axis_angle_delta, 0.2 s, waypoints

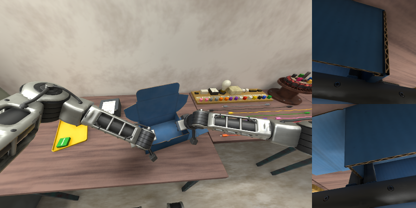R 461 -179 25, 48 12 -87, -24 97 0, 2. L 403 43 21, 49 12 -86, -25 97 0, 10. Base. Camera 119 -7 538, 72 -6 -69, -9 -100 0

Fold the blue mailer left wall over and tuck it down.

right position: -0.1 0.0 -0.4; rotation: -0.41 0.36 0.84 1.1; gripper: 0.0
left position: 0.1 0.5 -0.9; rotation: 0.67 -0.75 -0.03 1.2; gripper: 2.5
base: 0.0 0.0 0.0
